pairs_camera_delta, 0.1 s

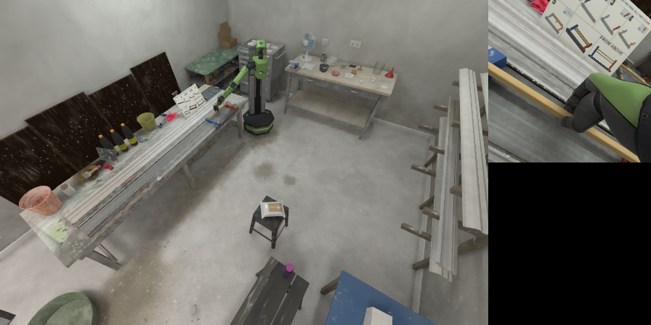R -364 -684 2706, 7 68 73, -85 -34 40, 7, tips 15 33 125, 21 55 125, 3 55 125, -12 55 122. Base. Camera 2388, -4 -64 -76

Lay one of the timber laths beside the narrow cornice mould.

position x=-2 y=+1 z=+4 rotation rx=+0.1 ry=+0.0 rz=+0.1 grip=-7 thumb thumb_x=+1 thumb_y=+19 thumb_z=-6 index index_x=-1 index_y=-9 index_z=-4 middle middle_x=+1 middle_y=-4 middle_z=-2 ring ring_x=+0 ring_y=-3 ring_z=-1 | base forward=+0 left=+0 turn_left=+0.0
